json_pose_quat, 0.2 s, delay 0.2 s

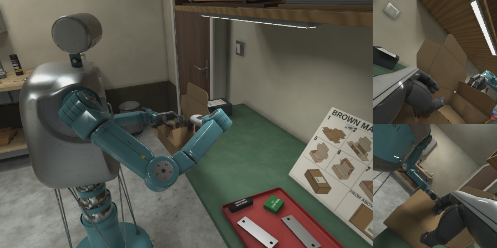R 465 -126 969, -4 40 -92, -9 91 40, 60, tips 15 9 125, 21 83 126, 4 85 126. L 442 98 920, 3 -99 -15, -96 1 -28, 22, tips 21 -34 123, 21 -70 125, 6 -72 125. Base. Camera 143 -991 1496, 28 84 -46, 94 -34 -5
{"right": {"position": [0.465, -0.126, 0.969], "rotation": [0.009, 0.046, -0.978, -0.205], "gripper": 0.060, "thumb": [0.015, 0.009, 0.125], "index": [0.021, 0.083, 0.126], "middle": [0.004, 0.085, 0.126]}, "left": {"position": [0.442, 0.098, 0.920], "rotation": [0.384, 0.464, -0.598, 0.529], "gripper": 0.022, "thumb": [0.021, -0.034, 0.123], "index": [0.021, -0.070, 0.125], "middle": [0.006, -0.072, 0.125]}, "base": [0.000, 0.000, 0.000]}

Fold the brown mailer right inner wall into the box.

{"right": {"position": [0.468, -0.119, 0.941], "rotation": [-0.043, 0.052, -0.992, -0.108], "gripper": 0.062, "thumb": [0.015, 0.008, 0.124], "index": [0.020, 0.086, 0.126], "middle": [0.004, 0.085, 0.125]}, "left": {"position": [0.440, 0.096, 0.910], "rotation": [0.390, 0.468, -0.591, 0.530], "gripper": 0.031, "thumb": [0.016, -0.024, 0.124], "index": [0.021, -0.069, 0.125], "middle": [0.004, -0.070, 0.125]}}
